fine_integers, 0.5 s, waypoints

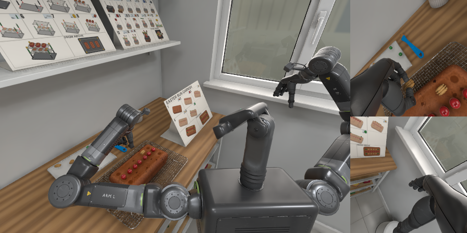R 421 -276 351, 0 0 -100, 100 0 0, 96, tips 15 -12 123, 21 106 124, 4 106 125, -13 107 122, -28 104 102. L 357 436 140, -11 -12 -99, -65 -74 17, 5, tips 17 -33 106, 18 -61 107, 6 -45 63, -10 -43 55, -22 -42 51. Base. Camera -256 228 679, 85 -2 -52, -3 -100 0
42143,-27648,35061,22222,22179,19,9600,1497,-1205,12306,2111,10565,12424,396,10632,12532,-1253,10668,12163,-2814,10436,10223,35655,43624,14000,27938,-10547,-923,515,1720,-3286,10634,1795,-6138,10750,646,-4465,6305,-1048,-4336,5548,-2220,-4210,5060,0,0,0

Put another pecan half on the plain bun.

42142,-27653,35055,22221,22178,25,9600,1492,-1200,12307,2112,10562,12425,393,10631,12533,-1256,10666,12164,-2816,10434,10224,34140,39831,10225,27019,-11875,-1287,0,1783,-3712,10451,1892,-5805,10615,647,-4416,6343,-1071,-4366,5535,-2162,-4165,5102,5,-4,-2
